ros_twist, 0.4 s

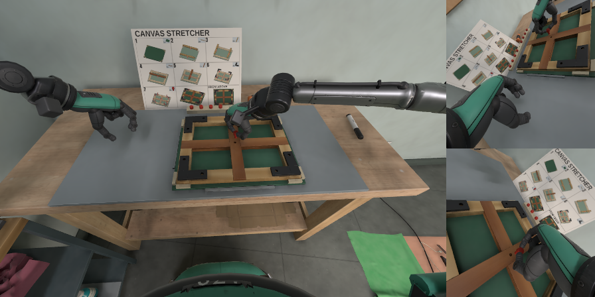R 499 -69 73, 1 0 -100, 82 58 1, 4, tips 18 33 106, 18 59 109, 7 45 62, -10 42 56, -22 41 51. L 475 262 126, -1 -1 -100, -70 71 0, 41, tips 15 -18 124, 24 -74 125, 6 -75 126, -10 -40 66, -21 -39 59. Base. Head -3 46. Camera 112 -5 464, 64 -4 -77, -5 -100 0

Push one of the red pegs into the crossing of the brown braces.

right_twist: {linear: {x: -0.009, y: -0.002, z: -0.022}, angular: {x: 0.00, y: 0.00, z: 0.02}}
right_gripper: {position: 0.000}
right_thumb: {thumb_x: 0.000, thumb_y: 0.000, thumb_z: 0.000}
right_index: {index_x: 0.000, index_y: 0.000, index_z: 0.000}
right_middle: {middle_x: 0.000, middle_y: 0.000, middle_z: 0.000}
right_ring: {ring_x: 0.000, ring_y: 0.000, ring_z: 0.000}
right_little: {little_x: 0.000, little_y: 0.000, little_z: 0.000}
left_twist: {linear: {x: 0.000, y: 0.000, z: 0.000}, angular: {x: 0.00, y: 0.00, z: 0.00}}
left_gripper: {position: 0.041}
left_thumb: {thumb_x: 0.000, thumb_y: 0.000, thumb_z: 0.000}
left_index: {index_x: 0.000, index_y: 0.000, index_z: 0.000}
left_middle: {middle_x: 0.000, middle_y: 0.000, middle_z: 0.000}
left_ring: {ring_x: 0.000, ring_y: 0.000, ring_z: 0.000}
left_little: {little_x: 0.000, little_y: 0.000, little_z: 0.000}
cmd_vel: {linear: {x: 0.000, y: 0.000}, angular: {z: 0.000}}
head: {pan: 0.00, tilt: 0.00}
